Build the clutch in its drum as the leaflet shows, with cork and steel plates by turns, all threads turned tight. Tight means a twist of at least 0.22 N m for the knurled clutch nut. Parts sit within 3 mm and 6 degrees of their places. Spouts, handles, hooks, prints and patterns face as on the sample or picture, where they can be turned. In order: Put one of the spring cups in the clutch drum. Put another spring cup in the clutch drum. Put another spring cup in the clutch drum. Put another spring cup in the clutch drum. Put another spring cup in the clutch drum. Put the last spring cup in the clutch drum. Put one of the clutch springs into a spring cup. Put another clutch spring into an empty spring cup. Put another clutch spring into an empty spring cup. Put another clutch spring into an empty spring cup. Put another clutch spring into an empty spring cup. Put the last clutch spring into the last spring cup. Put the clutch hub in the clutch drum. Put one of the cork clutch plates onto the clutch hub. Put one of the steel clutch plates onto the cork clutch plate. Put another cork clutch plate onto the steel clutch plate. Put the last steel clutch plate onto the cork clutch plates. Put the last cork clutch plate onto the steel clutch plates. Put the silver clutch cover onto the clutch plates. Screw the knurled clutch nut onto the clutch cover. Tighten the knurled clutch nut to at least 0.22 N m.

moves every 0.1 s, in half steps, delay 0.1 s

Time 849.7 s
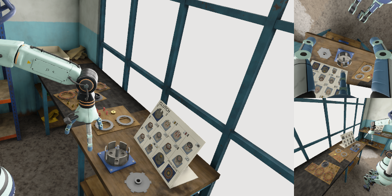C529 R459660438501600500460500591142t500418647i571541647m429541647e375578426

hold
B501501500
B502504501
B504508503
B506512504
B508515505
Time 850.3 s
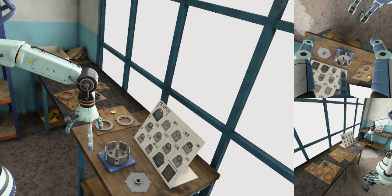C529 R459660440501600500459500591142t500418647i571541647m429541647e375578427

B509519507
B511522508
B513525509
B515528509
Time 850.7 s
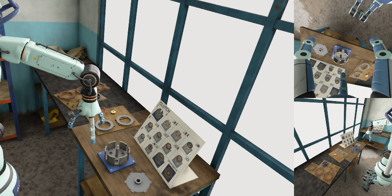C529 R459660453501600500457500590142t500418647i571541647m429541647e376578440

B516531510
B516533511
B517534512
B518536513
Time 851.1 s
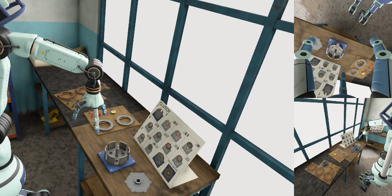C529 R459660469501600500455500589142t500418647i571541647m429541647e376578452

B519537513
B519538513
B519538513
B519539513
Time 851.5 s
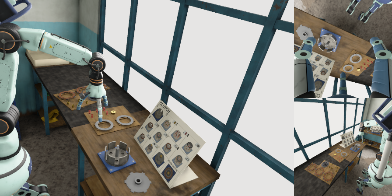C529 R458660490501600500451500587142t500418647i571541647m429541647e375578470

B519538513
B519537513
B519536512
B518534511
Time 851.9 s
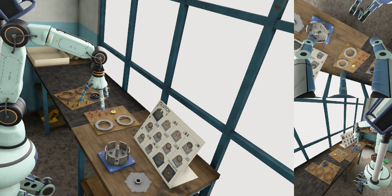C529 R456660513501600500448500585142t500418647i571541647m429541647e374578489

B516533511
B515531511
B514527510
B513524508
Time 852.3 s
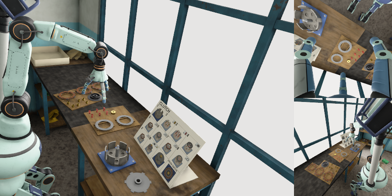C529 R453660534501600500445500583142t500418647i571541647m429541647e372578509

B511521507
B509518506
B507515505
B506511504
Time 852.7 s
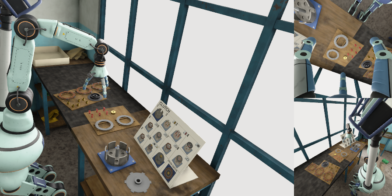C529 R452660545501600500443500582142t500418647i571541647m429541647e371578516

B504507503
B502504501
hold
hold
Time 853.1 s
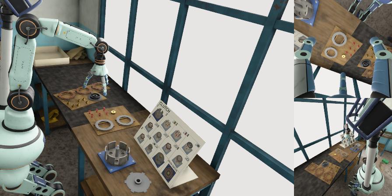C529 R451660550501600500442500582142t500418647i571541647m429541647e370578521

hold
hold
hold
R495482504t500502500i498499500m502499500
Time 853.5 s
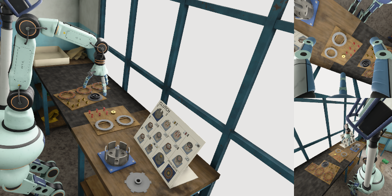C529 R451660549501600500442500582142t500418647i571541647m429541647e370578521

R489472512t500512500i490494500m510494500
R473500533500502500500i490494500m510494500
R457538554500506500500t500510499i491495499m509495499
R449562566500508500500t500507499i491495499m509495499
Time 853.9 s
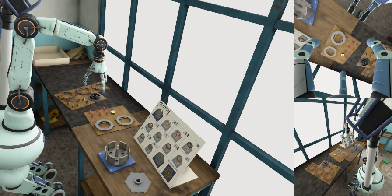C529 R448657553501600500443500582127t500428647i562536647m438536647e369577520

R446570566500508500500t500506500i490495500m510495500
R448570563500508500500t500505500i489494500m511494500
R450570564502510501500t500506500i489494500m511494500
R450570564501510503500t500507500i490494500m510494500
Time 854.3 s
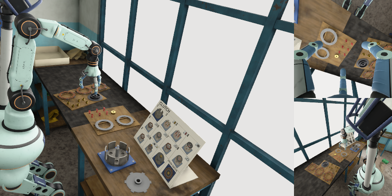C529 R436672567501600499448501585105t500436647i551530647m449530647e370577521

R447572565502510501500t500508500i490494500m510494500
R448570563502510501500t500509500i490494500m510494500
R448570563502510501500t500509500i490494500m510494500
R449572566502510501500t500509500i490494500m510494500
